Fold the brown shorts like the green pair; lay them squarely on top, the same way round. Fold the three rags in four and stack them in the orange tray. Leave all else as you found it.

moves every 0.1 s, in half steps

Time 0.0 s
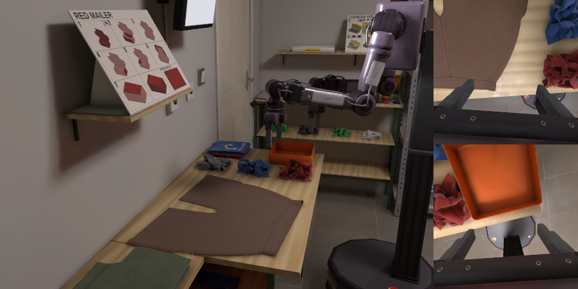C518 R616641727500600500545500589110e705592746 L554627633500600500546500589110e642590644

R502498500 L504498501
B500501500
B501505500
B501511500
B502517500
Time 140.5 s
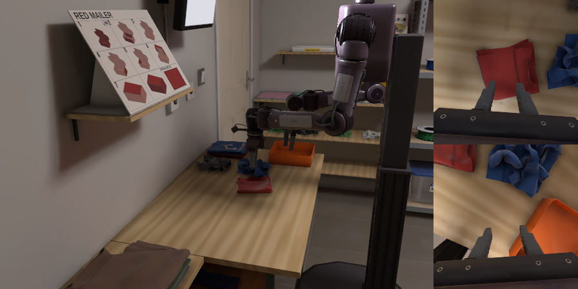C518 R579654694492600502471495596048e673590698 L534657649496600500530501595036e604594590

R490502475502480499500 L500490456500520503500
R487504475501480502500 L498490457500520503504
R486502473501480502500 L498490457500518503500
R487502472502480499500 L500492456500518503500
R488502473502480499500 L501492457500520503500
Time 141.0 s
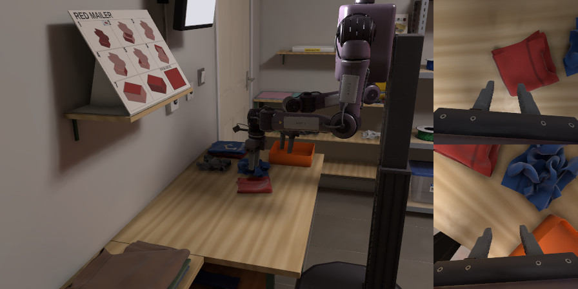C518 R574655687492600503451494587048e668592701 L533655635493600502549502587040e609595584

R487502472502480499500 L501492460500520503500
R487504472502480499500 L501492460498520501500
R486504473501480502500 L502494459498520501500
R486506470501478502500 L502494462498524501500
R484506472501474502500 L503496463498530501500
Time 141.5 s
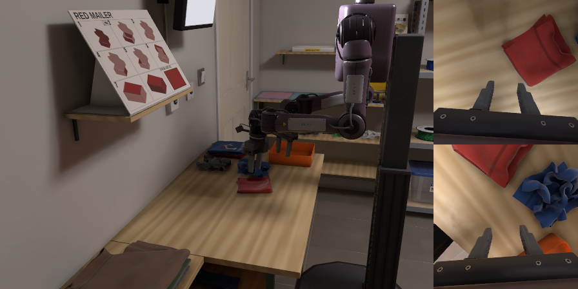C518 R570657680492600503436492576048e662593703 L533653625492600502565504576040e614595582

R484508472500472500500 L503496463498532501500
R482510468502472499500 L503494463496532501500
R482514468503472500500 L505494462496532501500
R482518468501472502500 L505496462497532500500e498500501
R482520468500474500500 L505496465497532500500e496500501
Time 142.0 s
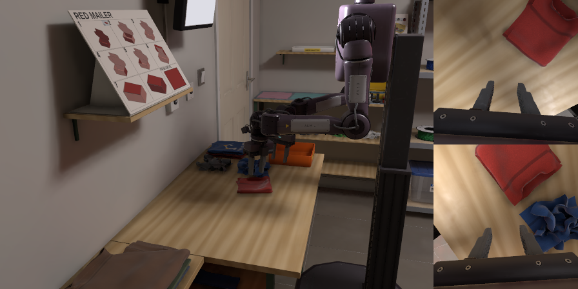C518 R564661670491600502416491554048e653594702 L534652614492600502587506549040e616594582

R479520468500474500500 L503496466498532501500e498500501
R478522467501472502500 L505496465498532501500e500502503
R479526468503472500500 L505494465496532501500e498502504
R478526467502474499500 L506496466496532501500e502500506
R478526467500474500500 L506498469497530500500e505500506
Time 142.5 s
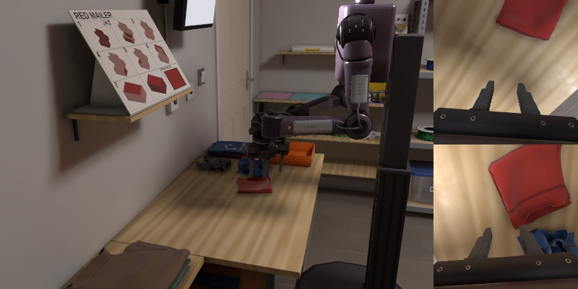C518 R557669661491600501405491530048e642595700 L535652604491600503598508520040e617595582

R479526468501474502500 L507498471497530500500e506500508
R479526471501476502500 L505496472496528501500e508500506
R481522474500478500500 L506496476498524501500e507500505
R484520477500482500500 L506498479498522501500e505500506
R485516479500486500500 L506498482497518500500e504500505
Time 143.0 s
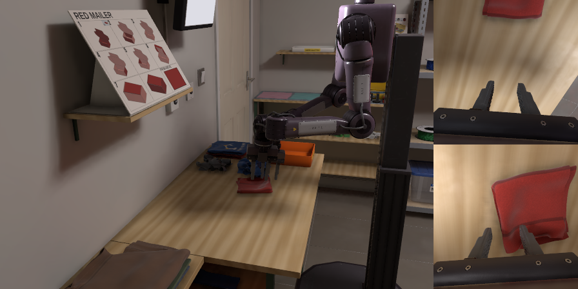C518 R552675654491600501401491511048e631593697 L536651598491600503600509497040e620595584

R489514483500486500500 L506498485497514500500e503500503
R493510488500490503500 L502498490498512501500
R496510493501494502500 L505498493498508501500
R499512496500496500500 L505498496500504500500
R502516499
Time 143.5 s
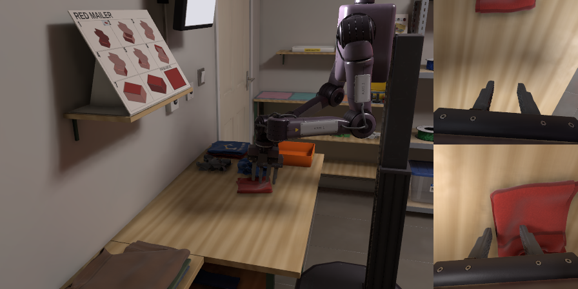C518 R549680650491600500400491502048e626592694 L536651595492600503599509487040e621594585

R501518502
R501516502
R503512500
R503510500
hold
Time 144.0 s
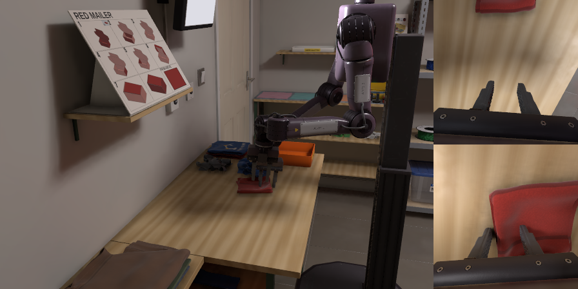C518 R549683650491600500400491502048e624591693 L536651595492600503599509487040e620594585

L501498502
hold
hold
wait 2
L504498502
hold
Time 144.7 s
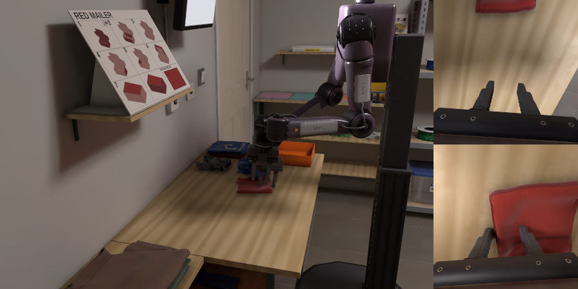C518 R549683650491600500400491502048e624591693 L536651595492600503599509487040e620594585

L503498503
hold
hold
hold
R501502502500500503495
R500502503500500503489
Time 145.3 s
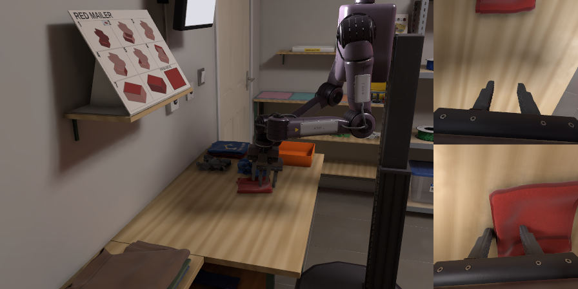C518 R549683650491600500400491502048e624591693 L536651595492600503599509487040e620594585

R497504503500500503500
R494504502499500506483
R491504502
R487502503501502507486
R488502502501500507500
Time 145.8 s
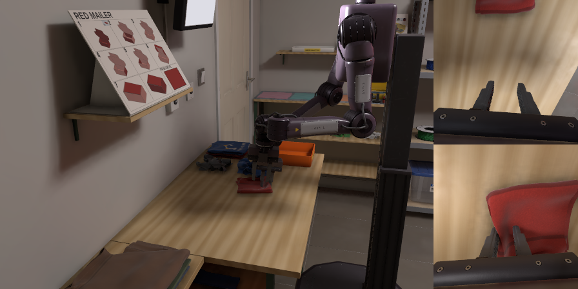C518 R548683650488599501401488503025e623591694 L537651595492600503599509487040e620594585

R491502502501500507493
R491502502499500508500
R494502502499500511493
R494502502500500513500
R494502502500500513494
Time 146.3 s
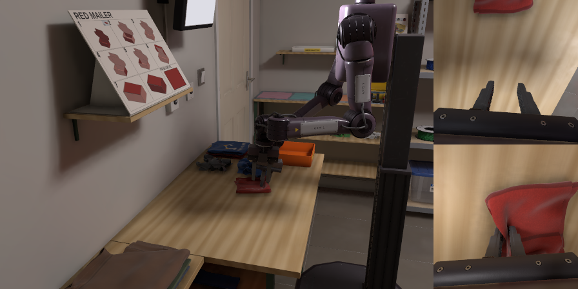C518 R546683650480598500402480502006e624591696 L537651595492600503599509487040e620594585

R493502501500500510500
R497502503499500506500
hold
hold
R501502502501500502490
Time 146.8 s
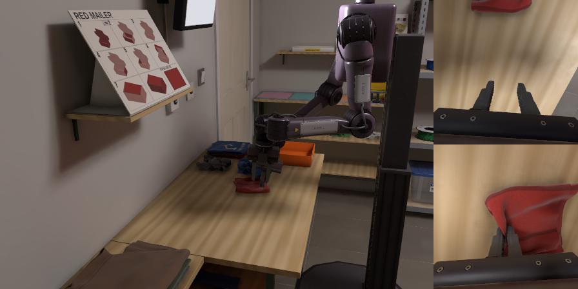C518 R545683650476597500403476502004e625591697 L537651595492600503599509487040e620594585

hold
hold
hold
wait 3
Re482494512
Re468488521
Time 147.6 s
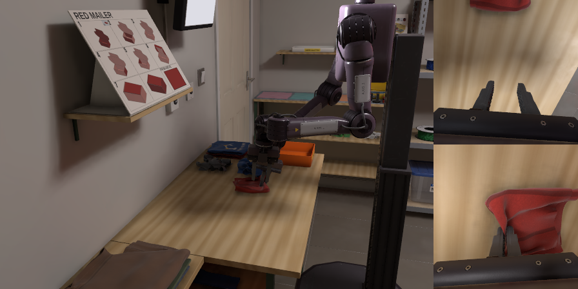C518 R544683650475597501403475502004e623591699 L537651595492600503599509487040e620595585

Re465484521
Re463484518
Re462482516
R505500503e468482511
R503494503e482490507
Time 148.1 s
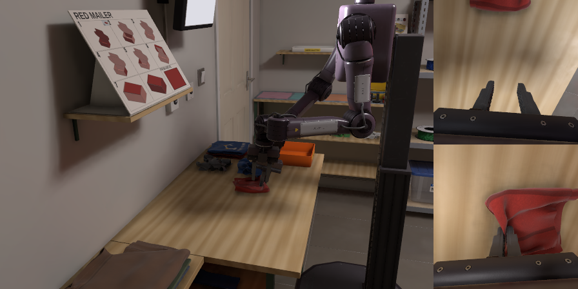C518 R544683650475597501403475502004e614586704 L536651595492600503599509487040e620594585

R498488504
R498480504500500500500
R497474503
R496470501
R494466502500500503500
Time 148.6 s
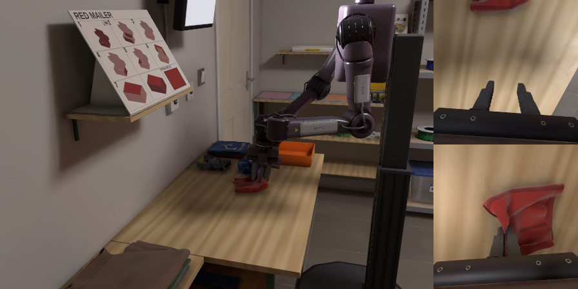C518 R543677651475597500403475502003e614586707 L536651595492600503599509487040e620595586

R494462505
R494458505500500503500
R497454503500500503500
R501452504501502504500
R508448509
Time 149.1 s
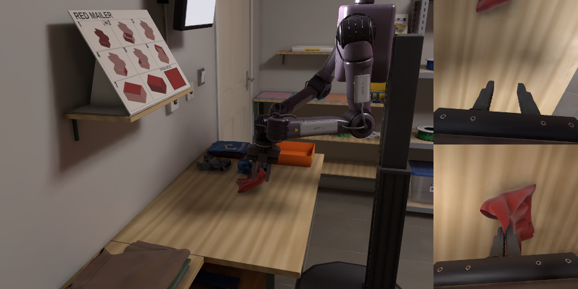C518 R541665652472596501404472503003e616586711 L536651595492600503599508487040e620595586

R516444516500504503500
R523440525501506504500
R530438533501506504500
R533442540499504506500
R534448544499504506500
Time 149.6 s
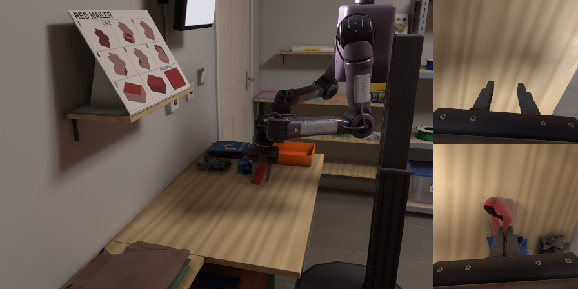C518 R547649659468595502405468507003e627588718 L536651595492600503599508487040e620595586

R533458546501504504500
R528466547503506503500
R527472548501506502500
R528476552500506500500
R529478557500506500500
